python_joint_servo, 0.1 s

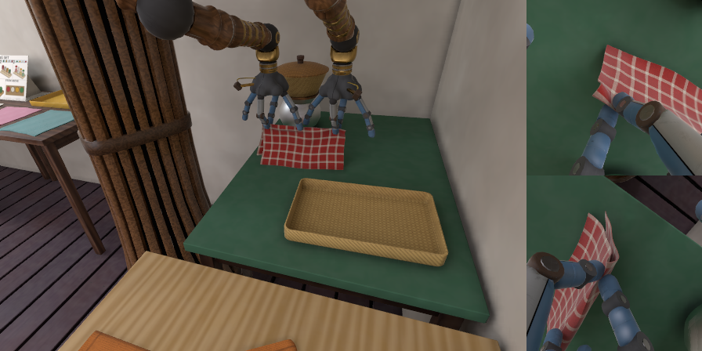R joints -42 52 -91 72 53 -78 7, 163 399 148, 0 1 -100, -36 93 1, 0, tips 0 -28 178, 116 0 177, 0 -10 174, -115 0 177. L joints -11 71 131 112 -53 -63 -7, 361 530 148, 0 0 -100, 35 -94 0, 0, tips 0 11 183, 116 0 177, 0 -7 182, -116 0 177. Torso joints 656. Base. Camera 975 -224 565, -69 49 -54, 60 80 -6
right.servo_j([-0.729, 0.911, -1.586, 1.255, 0.928, -1.360, 0.118])
right.gripper.move(0.000)
right.move_thumb(0.000, -0.028, 0.178)
right.move_index(0.116, 0.000, 0.177)
right.move_middle(0.000, -0.010, 0.174)
right.move_ring(-0.115, 0.000, 0.177)
left.servo_j([-0.191, 1.235, 2.283, 1.952, -0.923, -1.101, -0.121])
left.gripper.move(0.000)
left.move_thumb(0.000, 0.011, 0.183)
left.move_index(0.116, 0.000, 0.177)
left.move_middle(0.000, -0.007, 0.182)
left.move_ring(-0.116, 0.000, 0.177)
torso.move(0.656)
base.move(0.000, 0.000, 0.000)

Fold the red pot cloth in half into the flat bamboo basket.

right.servo_j([-0.720, 0.939, -1.554, 1.200, 0.965, -1.370, 0.031])
right.move_thumb(0.000, -0.009, 0.168)
right.move_index(0.117, 0.000, 0.177)
right.move_middle(0.000, -0.030, 0.159)
left.servo_j([-0.189, 1.261, 2.230, 1.899, -1.002, -1.097, -0.066])
left.move_thumb(0.000, -0.019, 0.165)
left.move_middle(0.000, 0.030, 0.159)
left.move_ring(-0.116, 0.000, 0.176)
